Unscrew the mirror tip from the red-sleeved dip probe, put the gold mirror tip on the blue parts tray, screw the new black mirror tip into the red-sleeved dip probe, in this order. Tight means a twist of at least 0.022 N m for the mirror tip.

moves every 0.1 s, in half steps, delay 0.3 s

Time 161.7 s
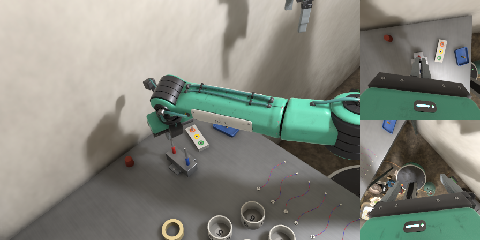C548 R566634458501600499493501600110e618559534 L473678398489596527592500540005e566620347

L505498498
hold
L506496496499494502500
L505496498500468500500
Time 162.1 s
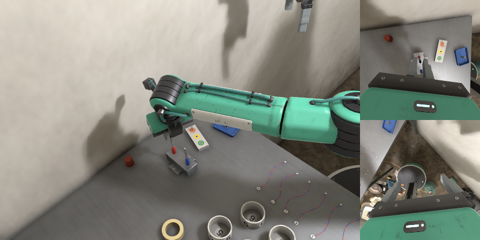C548 R565634458501600499493501600110e618559534 L473679398489596527592499540015e566621348

L503496497502440501500e497482471
L503496497502420501500
L505496498500408500500
L504496500501402498500
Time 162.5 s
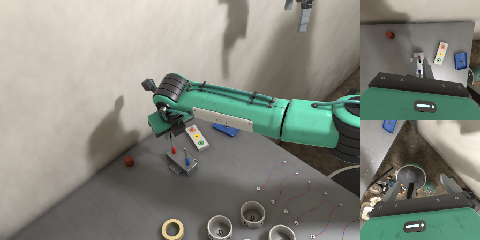C548 R565634458501600499493501600110e618559534 L473679398484596524583500555015e566620344

L504498500503398499500e502480540
L504498500502396501500
L503496499500398500500
L503498497501412498500
